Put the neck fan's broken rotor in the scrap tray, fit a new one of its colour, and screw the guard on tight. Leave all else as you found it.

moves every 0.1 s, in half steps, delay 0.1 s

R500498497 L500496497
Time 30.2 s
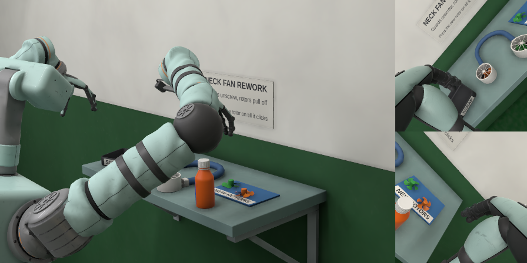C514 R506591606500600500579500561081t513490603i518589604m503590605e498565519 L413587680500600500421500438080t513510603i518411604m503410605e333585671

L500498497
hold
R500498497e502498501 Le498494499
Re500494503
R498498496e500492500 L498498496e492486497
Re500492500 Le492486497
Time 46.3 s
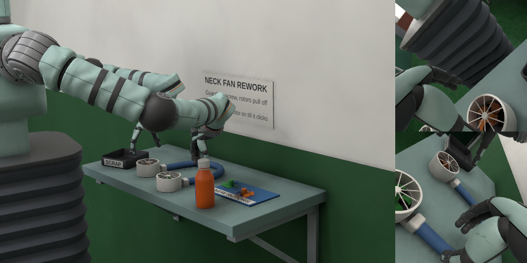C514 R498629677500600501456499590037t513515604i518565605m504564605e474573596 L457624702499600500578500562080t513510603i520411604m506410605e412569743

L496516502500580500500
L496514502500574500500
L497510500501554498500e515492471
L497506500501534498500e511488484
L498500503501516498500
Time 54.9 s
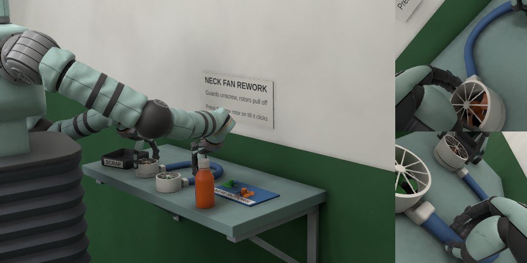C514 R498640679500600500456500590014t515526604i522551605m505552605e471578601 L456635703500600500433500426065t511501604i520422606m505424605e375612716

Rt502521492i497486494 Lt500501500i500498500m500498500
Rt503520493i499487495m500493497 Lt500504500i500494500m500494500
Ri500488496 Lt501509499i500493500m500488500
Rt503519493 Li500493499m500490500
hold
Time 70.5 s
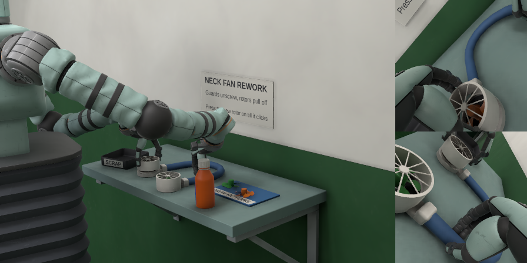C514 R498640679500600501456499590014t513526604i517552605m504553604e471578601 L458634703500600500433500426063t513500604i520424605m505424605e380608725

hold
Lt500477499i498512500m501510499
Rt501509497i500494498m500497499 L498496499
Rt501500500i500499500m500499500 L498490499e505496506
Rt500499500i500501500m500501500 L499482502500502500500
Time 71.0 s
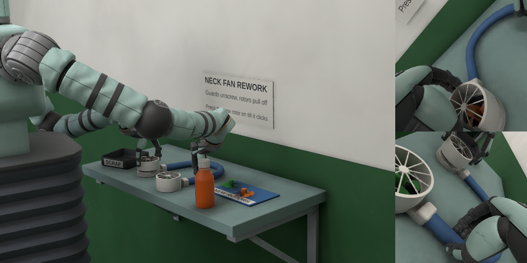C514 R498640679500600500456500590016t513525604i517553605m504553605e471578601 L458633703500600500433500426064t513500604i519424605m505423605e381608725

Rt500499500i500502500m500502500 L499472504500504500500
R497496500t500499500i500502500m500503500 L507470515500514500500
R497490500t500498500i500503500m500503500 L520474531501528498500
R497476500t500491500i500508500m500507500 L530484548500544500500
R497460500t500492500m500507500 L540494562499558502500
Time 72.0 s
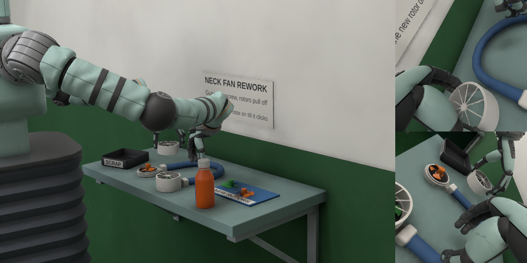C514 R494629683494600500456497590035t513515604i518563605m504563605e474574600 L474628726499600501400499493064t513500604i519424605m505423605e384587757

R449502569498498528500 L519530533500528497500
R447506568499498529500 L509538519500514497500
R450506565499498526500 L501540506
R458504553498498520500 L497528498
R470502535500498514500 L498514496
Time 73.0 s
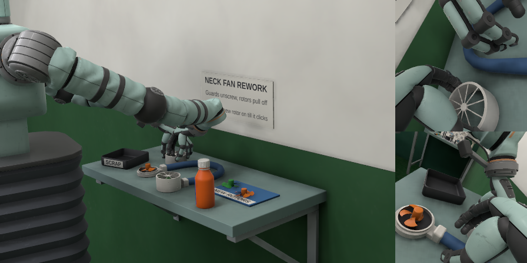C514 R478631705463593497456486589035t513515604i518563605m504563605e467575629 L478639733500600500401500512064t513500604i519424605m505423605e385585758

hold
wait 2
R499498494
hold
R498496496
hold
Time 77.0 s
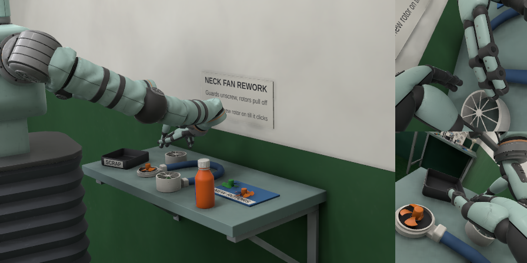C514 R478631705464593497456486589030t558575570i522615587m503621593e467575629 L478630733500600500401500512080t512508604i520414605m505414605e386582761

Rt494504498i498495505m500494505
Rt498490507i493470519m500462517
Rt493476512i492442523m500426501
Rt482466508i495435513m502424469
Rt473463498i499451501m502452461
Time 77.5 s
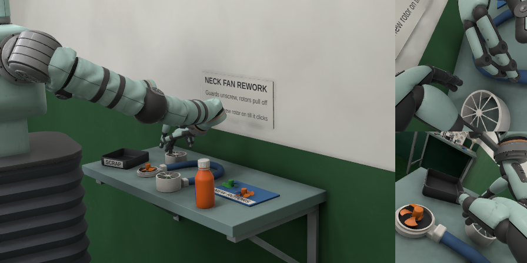C514 R478631705464593497456486589000t543571573i514578607m503566602e467575629 L478630733500600500401500512080t512508604i520414605m505414605e386582761

Rt479473494
Rt488484496
Ri501496499m500499495
Rt499498499i501497499m500500495 L497496498t500495500i500504500m500503500
R491498499t498498499i500499500 L491494496500502500500t500490500i500509500m500509500
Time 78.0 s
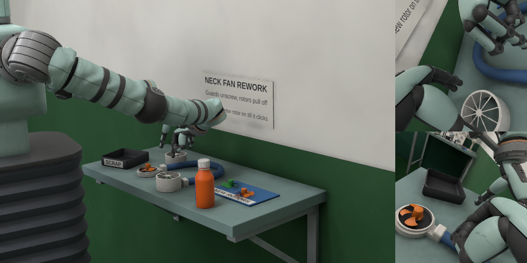C514 R478631705464593497456486589000t519539569i515541605m505536565e467575629 L478630733500600500401500512080t512508604i520414605m505414605e386582761

R483502503i500499500 L480492493500504500500t500487500i500512500m500512500
R472506505e500504497 L461494485500508500500t500488500i501512500m500512500e476496517
R464510506500502500500 L443496480500510500500t500487500i501512500m500512500
R467512506 L428496477500514500500t500487500i500512500m500512500
R474516506 L421500474500516500500t500488500i500512500m500512500
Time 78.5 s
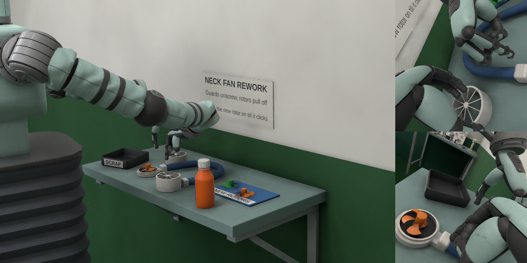C514 R472633707464593497457486589000t518537568i515540605m505537562e467577627 L468630730500600500402500518046t513490604i520432605m505431605e380582764

R483518503 L421502474500516500500t500490500i500512500m500512500
R493518500 L423502473499516502500t500492500i500505500m500505500
R498516499 L433502470497518500500t500497500i500504500m500505500
R500514497i500501500 L451502466498520499500t500497500i500502500m500503500
R500516493i499502501 L484500457500526500500t501497499i499504499m500503499
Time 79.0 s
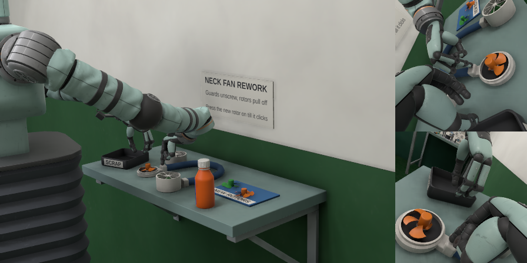C514 R469637708463593498457485589000t518537568i515538604m505537562e464579629 L448630722502600500406502534022t513478604i520444605m505443605e365582769

R502518494 L515500447500532500500t502484495i499509497m500508497
R503520492i499501501 L535500444500534500500t500497500i500502500m500501500
Ri499503501 L542498444499532502500t501489497i499505499m500505499
Ri499506502 L537498450497526500500t499507502i500495501m500497501
Ri499506502 L528498461498516499500m500497501
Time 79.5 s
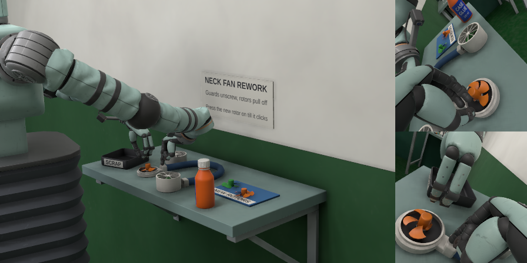C514 R469637708463593498457485589000t518537568i515537604m505537562e464579630 L454631707502600499421502561005t514468602i519450604m505449604e377582765

R502518494i498507502 L517498475500508500500i501495501
Ri499505502 L509498487
hold
Ri499505502 L503498500
Ri498507502
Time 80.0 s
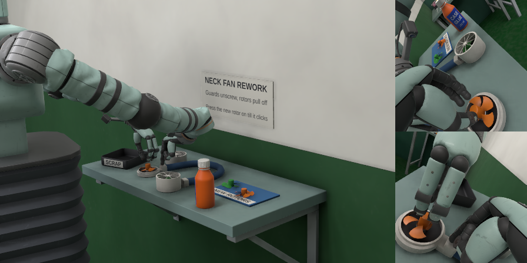C514 R469637708463593498457485589000t518537568i515538604m505537562e464579630 L456631703502600499423502564017t513475604i520445605m505445605e381582763

hold
hold
hold
Ri498507502 L504498501
L506500502
Ri498508502
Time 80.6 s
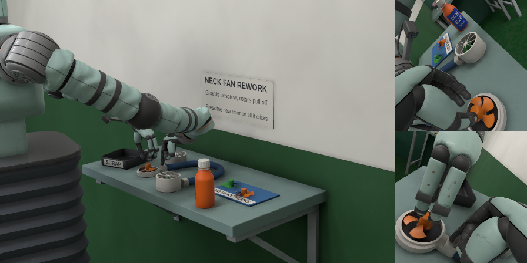C514 R469637708463593498457485589000t518537568i515538604m505537562e464579630 L457631703502600499423502564017t513476604i520445605m505445605e381582763

hold
hold
L503502502500498500500
L503508502
L502514501
L502520501500498500500
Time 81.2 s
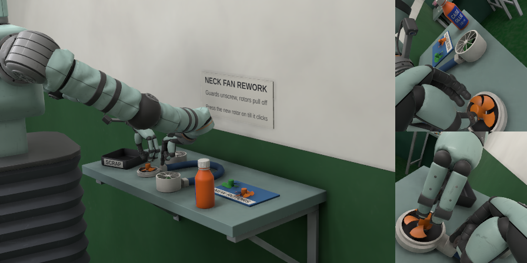C514 R469637708463593498457485589000t518537568i515538604m505537562e464579630 L457632703502600499422502563017t513476604i520445605m505445605e381583763

L504520501
L504516501
L503510500
L502504501
hold
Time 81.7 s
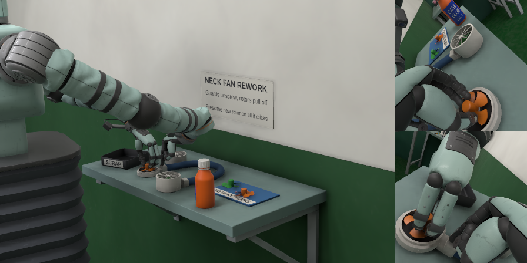C514 R469637708463593498457485589000t518537568i515538604m505537562e464579630 L457636703502600499422502562017t513476604i520445605m505445605e380585761

Ri498509502 L502500501
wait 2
Lt500496500i500504500m500505500
hold
Lt500496500i500505500m500505500
Ri498510502 Lt500501500i500505500m500505500
Li500506500m500500499
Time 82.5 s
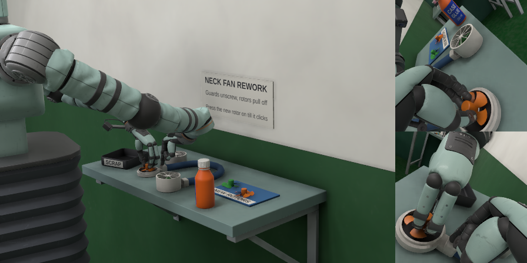C514 R469637708463593498457485589000t518537568i515538604m505537562e464579630 L457636703502600499422503562012t513473604i520447606m505450605e380585761

Li499506500m500499500
Li499507500
Ri498510502 Lt500497500i499504499m500502500
Lt501490497i498507497m500505498
Ri498510502 Lt502483494i498509495m499508496
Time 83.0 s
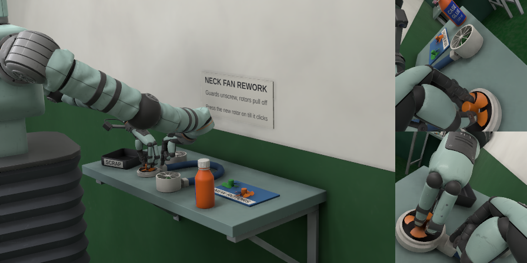C514 R469637708463593498457485589000t518537568i515539604m505537562e464579630 L457636703502600499422503562011t513475604i521452607m505450606e380585761

Ri498511502 Lt502482493i498511495m499508496
Ri498511502 Li498511495m499508496
Ri498511502 Lt502485495i497510496m500507497
Ri497511502 Lt502484494i497511496m500508496
Ri497512502
Ri497512502 Lt502483494
Ri497513502 L502498504
Ri497513502 L503496502
Ri497514502 L503494502
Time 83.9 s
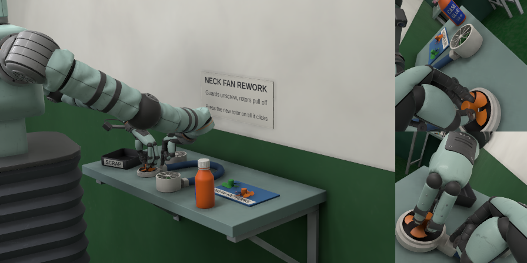C514 R469637708463593498457485589000t518537568i515539604m505537562e464579630 L457636703502600499422502562006t513471604i521453606m505451604e380585761

Ri497514502 L502492501
Ri497515502 L502490501
Ri497515502
Ri497515502 L503490502
Ri496516503
hold
Ri496516503
Lt501482493i496511495m500509496
hold
Lt502479492i496513495m499510496
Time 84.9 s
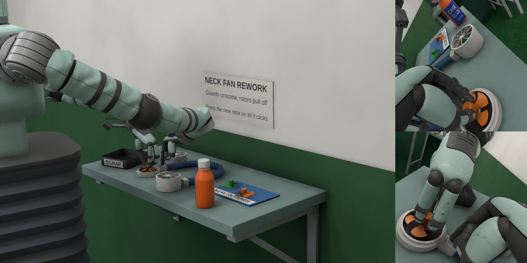C514 R469637708463593498457485589000t518537568i514540605m505537562e464579629 L457636703502600499422502562007t513472604i521453606m506452605e380585761

Ri497516502 L500490503
Ri497516502 L500490503t502478491
Ri497516502 L503488502
Ri497516502 L503486502
Ri497516502 L502484501
Ri497515502
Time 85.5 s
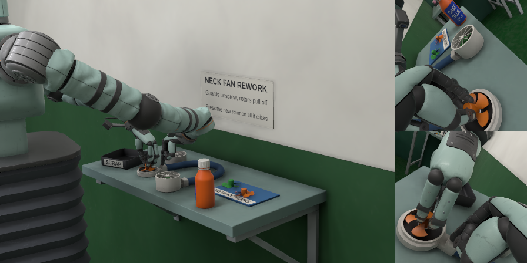C514 R469637708463593498457485589000t518537568i514541605m505537562e464579629 L457635703502600499422502562006t512472604i520453606m505452605e380585762

L502488501
L500498503t502482493i498511495m500509495
Ri497515502 Lt502485495i498509496m500507496
Ri497515502
Ri497515502
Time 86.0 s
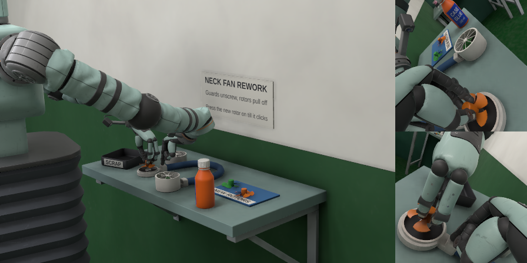C514 R469637708463593498457485589000t518537568i514541605m505537562e464579630 L457633703502600499422502562006t512472604i521454606m504452605e381584762

Ri497515502
Ri497515502
Ri497515502
Ri497515502 L500500503
Ri497515502
Ri497515502 L500500503
Ri497515502
Ri497515502
Ri497515502 Lm500506498
Ri497515502 L502494501t502486495i498508497m500505498
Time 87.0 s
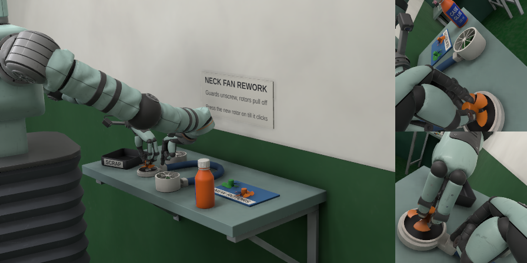C514 R469637708463593498457485589000t518537568i514541605m505537562e464579630 L457634703502600499422502562006t512472604i520454606m504452605e381584762

Ri497515502 L502490501
Ri497515502 L502488504t502487496i498507498
Ri497515502 L502490504t502488496
Ri497515502 L502494501
Ri497515502 Lm501505498
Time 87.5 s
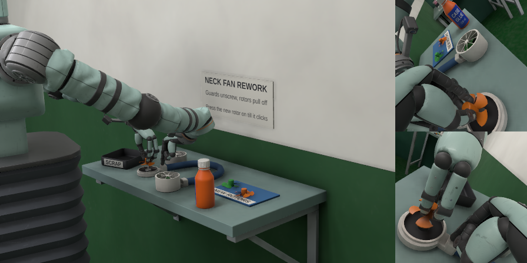C514 R469637708463593498457485589000t518537568i514541605m505537562e464579630 L457631703502600499422502562007t513472604i520453606m504452605e381583763

Ri497515502 Lt501489497
Ri497515502
Ri497515502 L500498503
R498516499i497515502 L500494503i499507497m499504498
R500512497i497515502 L499488504
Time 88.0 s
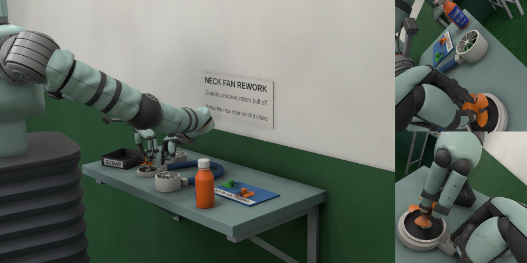C514 R469637708463593498457485589000t518537568i514541605m505537562e464579630 L457631703502600499422502562008t512473605i520453606m506452605e381583763

R508496496 L494480513500496500500
R519478491498502499500i497514502 L484476526500492500500
R535460481500504497500i499504500 L465484546499486502500t502489497
R551452465501506496500i501494499 L448494561500480503500
R558464445500510493500i501492498 L438500571502478501500
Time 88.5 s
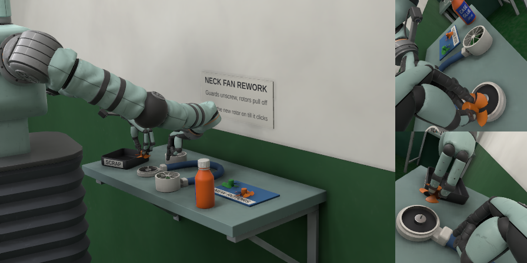C514 R476632705465593498458486590000t518537568i513550607m505537562e467578626 L452627712501600499417502556007t513472605i521453606m505452605e375580768

R559480429500514490500i501492498 L436502575502476501500t502487496m500505498
R559490422499516487500e520488426 L440504572502476501500t502486495i498508497m500506497
R563496420499518487500e516488425 L446506567502478501500
R563500420499518487500e509492431 L459504552500484503500
R562502422499518487500e504494435 L474504533500490503500t501488496m500505498
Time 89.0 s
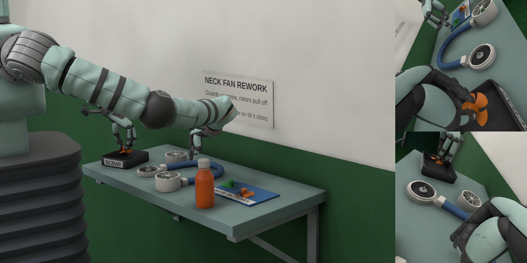C514 R494628685475597502471490595000t518537568i514541605m505537562e473574607 L436629731501600500407501537007t513472604i521453606m505452605e353574775

R562498422498518486500 L487500515t501490497i498507498m500504498
R561498420498518486500 L496498502502498501500
R561498420498518486500
R561498420496518485500
R559498422495518487500
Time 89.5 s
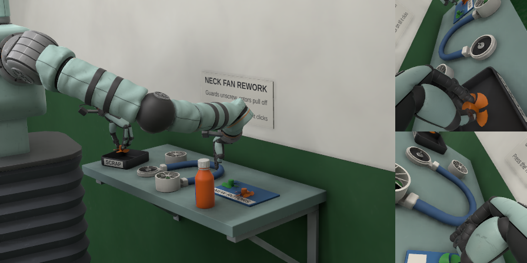C514 R512629664488599503487495599000t518537568i514540605m505537562e473572590 L434629735500600500406499533007t513472604i521453606m505452605e348571776

R558500424495518487500
R551506433496514488500
R541508448497512490500
R526510467497508493500
R509510484
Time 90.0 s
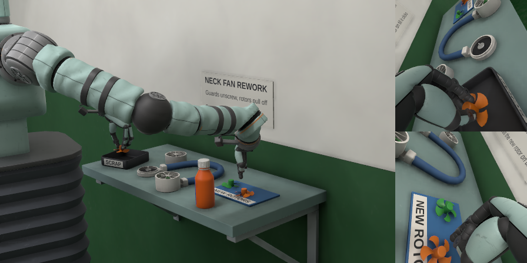C514 R526630646499600501501499600000t518537568i514540605m505537562e472570581 L434629735499600500406499533007t513472604i521453606m505452605e348571776

R501506496
hold
hold
hold
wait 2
R497496500 L495496497
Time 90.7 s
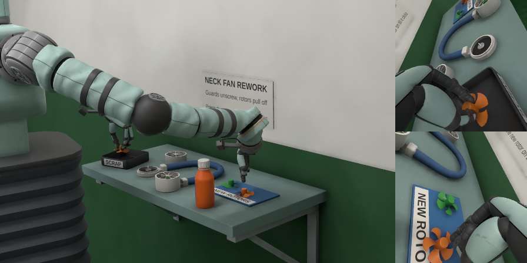C514 R527632645500600500501500600000t518537568i514540605m505537562e472571581 L434629735499600500406499533007t513472604i521453606m505452605e348571776

hold
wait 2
Ri500501500
Rt499499511i499511503m500500507
Rt498488529i499524504m499505523
Rt496465535i504542501m499527538
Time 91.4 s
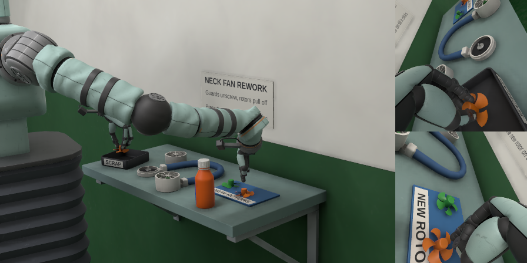C514 R527632645500600500501500600000t517536580i514550607m505536571e472571581 L434629734499600500406499533007t513472604i521453606m505452605e348571776

Rt496456524i505535499m499546534
Rt498466509i505525496m501545519
Rt499481500i504513497m503528504
Rt500492499i502507498m502514500
Rt500496499
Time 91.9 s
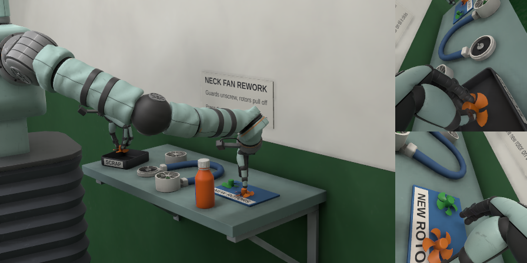C514 R527632645500600500501500600081t513493604i520588605m505585605e472571581 L434629734499600500406499533007t513472604i521453606m505452605e348571776

hold
hold
Rt500504501i500496501m500496500 L499500502t502489497i497508497m500504499
Rt500510501i500490501m500490500 L499504504
R498498499t499514501i500488501m500489500 L501512506
R498500499t499513500i500488500m500489500 L501520506
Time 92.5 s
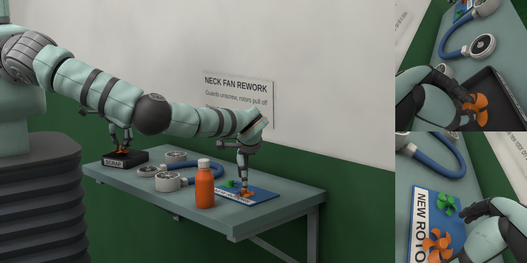C514 R527632645500600500501500600073t513497605i520582606m505583606e472571581 L434630735499600500406499533007t513472605i520453606m505452606e348572776

R497504498t500511500i500489500m500489500 L499524502
R497508498t500511500i500489500m500488500 L498526499
R497514498t500513500i500489500m500488500 L498522499
R498518499t500511500i500489500m500488500 L498516499
R497516500t500503499i500498499m500498499 L498508499
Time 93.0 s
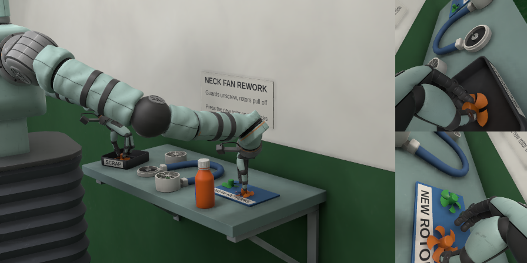C514 R527635645500600500501500600037t513515605i520564606m505565606e471572582 L434637736499600500406499533007t513473605i520453606m505452606e348575775

R497510500t500499500i500498500m500498500 L498504499
R498506499t500499500i500499500m500499500
Rt500506499i500495500m500495499
Rt500502500i500498500m500498500
Rt500503500i500499500m500498500
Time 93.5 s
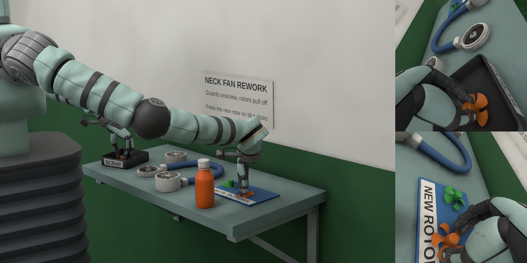C514 R527638645500600500501500600027t513519604i520559605m505560605e471574584 L434638736499600500406499533007t513473605i520453606m505452606e348576774

Rt501507499i500496499m500496499
Rt500501500i500499500m500499500
Rt500501500i500498500m500498500 Lt501491497i499506498m500503499
Rt499502501i500497501m500496501 Lt500497499i500502499m500501499
Ri500496500 Lt500501500i500499500m500499500
Rt500504500i500495500m500495500 Lt500501500i499499500
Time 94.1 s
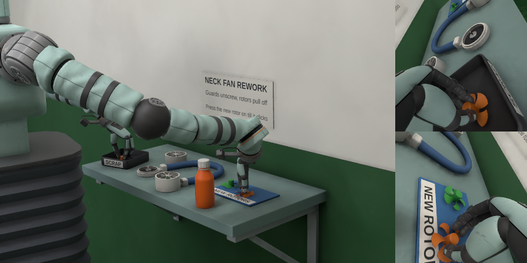C514 R527638645500600500501500600021t513523604i520556605m505556605e471574584 L434638736499600500406499533008t513473605i520453606m505452606e348576774

Rt500505500i500494500m500494500 Lt500502500i499498500m500498500
Rt500505500i500495500m500494500 Lt500502500i499498500m500497500
Rt500505500i500494500m500495500 Lt500505500i500493500m500493500
Rt500501499i500498499m500499499 Lt500508500i500489499m500490500
Rt501507497i499497498m500497498 Lt500505500i500491499m500493500
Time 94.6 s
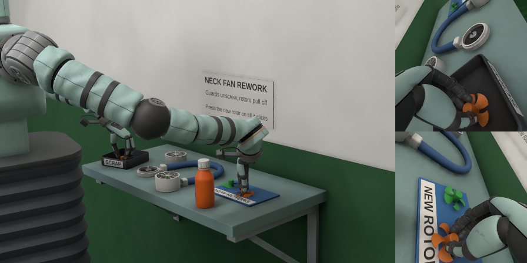C514 R527638645500600500501500600009t513527605i520549606m505549606e471574584 L434638736499600500406499533016t513476605i520449606m505447606e348576774

Rt501513495i499495497m500495497
Rt502516495i498493498m499493497 Li500499500
hold
Ri498492498 L497496500
R498494499i499492497 L497492500
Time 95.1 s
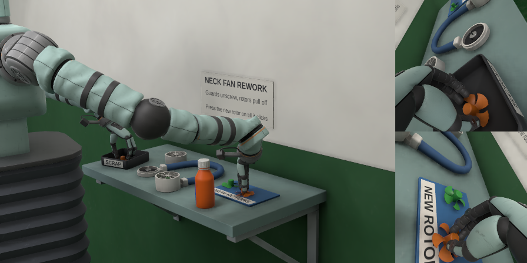C514 R527638645500600500501500600007t513530604i520549606m505549605e471574584 L434638736499600500406499533028t512481605i520440606m505441606e348576774

R498490499 L498486499
R498480499e505486493 L498476499t500499500
R497470498 L498468499
R497460498 L498466499
R498458499 L498468499
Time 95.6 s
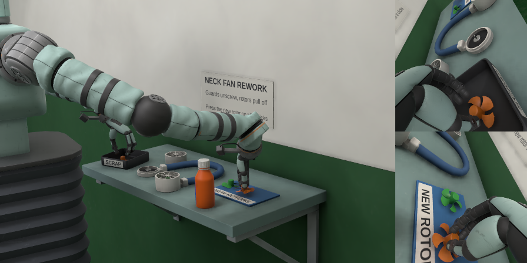C514 R527634645500600500501500600006t513530604i521549605m504549605e472571582 L434634736500600500406499533028t512481605i520441606m505441606e348574775

R498466499 L498474499
R498478499 L498482499
R497488500 L498490499
hold
hold
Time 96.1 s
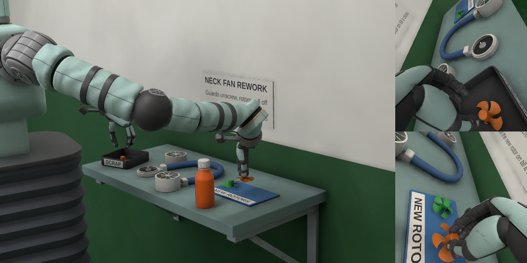C514 R527627645500600500501500600006t513530604i521548605m504549605e472568579 L434628736499600501406499533027t513481605i520441606m505441606e348570777

R487496508 L511498498498498499500t500502500i500498500m500498500e509514494
R475496519 L529498496498496499500t500508500i500493500m500493500
R457496533500498500500 L555498495500492500500t500513500i500487500m500487500
R442496548 L578498493503488500500t500517500i500484500m500484500
R432498555500498500500 L591496493501486498500t500518500i500483500m500482500
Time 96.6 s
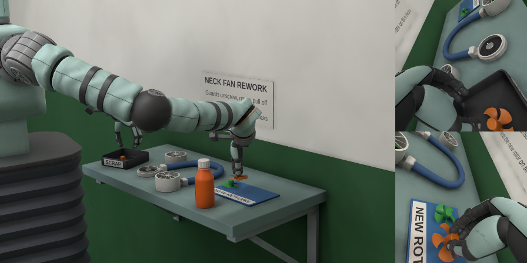C514 R522627650500600500501500600006t513530604i521548605m504549605e472568578 L441629735500600500405500530040t512487605i520434606m505434606e354574775

R427498559500496500500 L595496493501486498500t500518498i500485499m500482499
R424496559 L598496493501486498500
R424496559502496501500e506500516 L595498493501486498500i500493498
R424496559502496501500 L583500492501488498500i500496499
R426496560500496500500 L566504493501490498500
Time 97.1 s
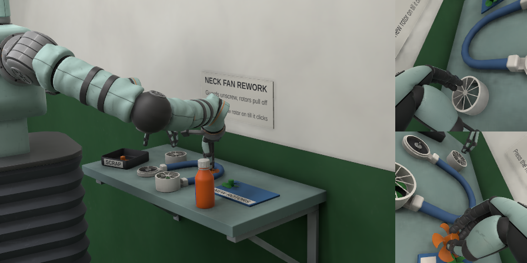C514 R502627666500600500498500600006t513530604i521548605m504549605e472569579 L468629733499600500402499518080t512509603i520413605m505411605e377579767

R425496562500496500500 L539506496501492498500
R423496561500496500500 L517506500
R423494561500496500500t501513495i498492497
R425496562502496501500
R426496560502496501500
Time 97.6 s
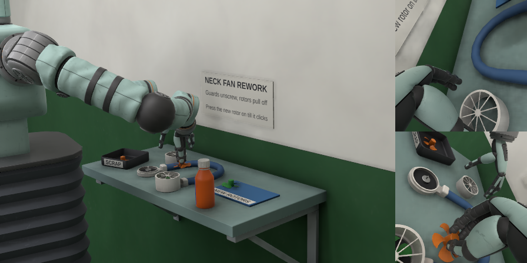C514 R482627683500600500495500600006t513530604i520548605m504548605e473571589 L478631733500600500401500512080t512510603i520411604m505411605e386581761

R427496559500496500500 L498498499
R428498557
R432500555500498500500
R447506541500496500500
R464514526
